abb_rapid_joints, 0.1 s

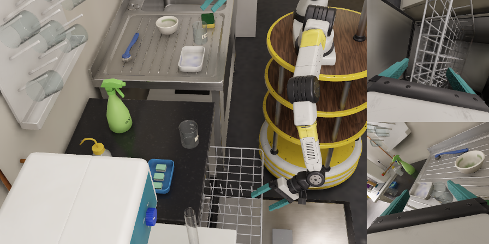R joints -5 13 -5 139 118 42 47, 571 0 1063, 63 64 -43, 52 -76 -38, 110. L joints 77 84 -22 70 102 64 110, 283 733 570, 76 13 -64, 65 0 76, 110. Camera 333 1722 2091, 17 -68 -72, -98 -15 -9
T_ROB_R: MoveAbsJ [-4.5,13.4,-5.2,138.9,118.3,41.7,46.8], vmax, fine, tool0;
T_ROB_R: g_MoveTo 110.0;
T_ROB_L: MoveAbsJ [76.7,83.7,-22.1,70.2,102.3,64.2,110.1], vmax, fine, tool0;
T_ROB_L: g_MoveTo 110.0;

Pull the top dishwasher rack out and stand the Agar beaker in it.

T_ROB_L: MoveAbsJ [76.7,83.5,-22.2,70.3,102.1,64.3,110.2], vmax, fine, tool0;
